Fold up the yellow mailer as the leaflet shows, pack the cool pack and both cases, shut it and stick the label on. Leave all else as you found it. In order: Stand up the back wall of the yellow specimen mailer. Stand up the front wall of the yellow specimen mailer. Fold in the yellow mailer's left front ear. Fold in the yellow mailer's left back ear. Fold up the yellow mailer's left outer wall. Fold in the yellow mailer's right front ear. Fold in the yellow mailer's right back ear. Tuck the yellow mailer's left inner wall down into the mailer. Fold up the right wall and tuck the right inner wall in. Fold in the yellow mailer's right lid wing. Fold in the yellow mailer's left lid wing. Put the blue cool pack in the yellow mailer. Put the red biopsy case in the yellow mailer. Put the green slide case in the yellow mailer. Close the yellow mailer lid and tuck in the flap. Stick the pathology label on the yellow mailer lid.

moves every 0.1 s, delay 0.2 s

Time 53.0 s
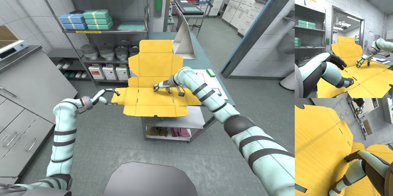C551 R522619358504596526403498524081t512488603i518590604m503590605e582589284 L458599327583555507483539409037t512485605i518436605m504436605e414623241

Rm501499501 L510505479525504510500e505500470
Rt504506502 L510506480525504510500e498496468
Rt504507502i502500500 L513508480525504511500e496494468
Ri502500500 L521515481524503510500e503496470
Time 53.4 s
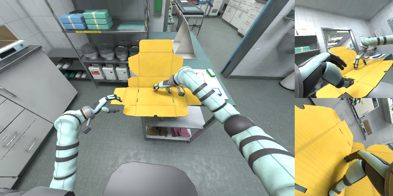C551 R522619358504596526403498524081t512488603i518590604m503590605e582589284 L462602318575561527471566431037t512485605i518436605m504436605e420625228

L533525484522503509500e510497473
Rt504508503 L543533490516503507500e508498483
Ri502500500m501498501 L549538498508502504500e502499497
L539531501e498501505
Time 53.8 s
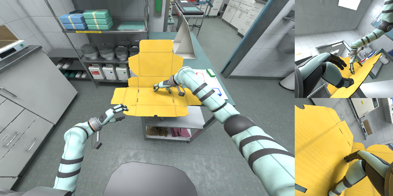C551 R522619358504596526403498524081t512488602i518590604m503590605e582589284 L471609310567558546457581460037t512485605i518436605m504436605e422623214

Rt505508503 L519515501e497501504
hold
Rt505509503
hold
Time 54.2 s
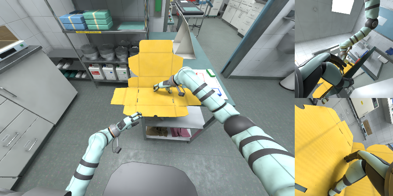C551 R522619358504596526403498524081t512488603i518590604m504590605e582589284 L486621309566557549454582466037t512485605i518436605m504436605e423623214

Ri501499500
hold
Rm500497502 L500500503
Rt505510503 L500501504
hold
